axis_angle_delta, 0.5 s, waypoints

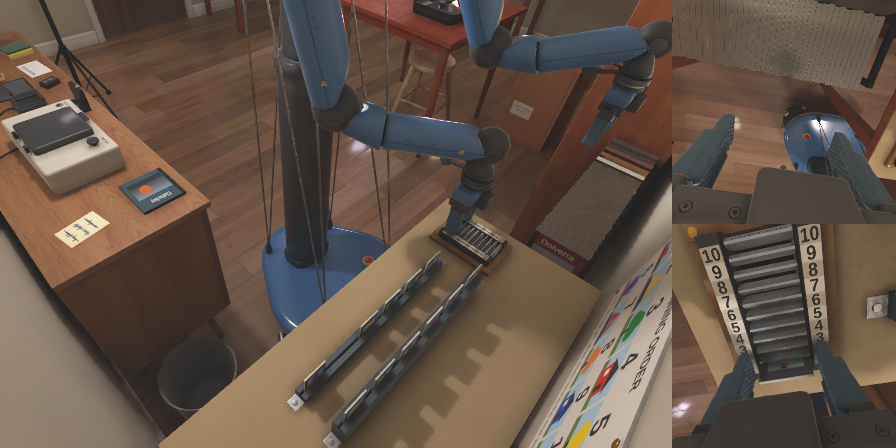R 404 15 47, 0 0 -100, 0 -100 0, 62. L 528 367 205, 0 0 -100, 0 -100 0, 94. Base. Camera 626 -699 739, -44 52 -73, 72 69 5

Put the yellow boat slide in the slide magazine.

right position: 1.1 -1.4 6.8
base: 0.0 0.0 0.0
